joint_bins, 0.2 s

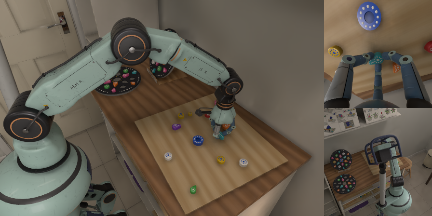R joints 21 46 73 4 53 -51, 554 -220 43, 0 0 -100, 89 46 0, 21, tips 0 -18 145, 16 9 145, -16 9 145. Torso joints 258. Base. Camera 66 -633 721, 37 66 -66, 85 -52 -5

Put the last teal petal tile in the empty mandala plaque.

125 120 135 127 129 130 11 128 128 128 128 128 128 128 128 128 128 128 128 128
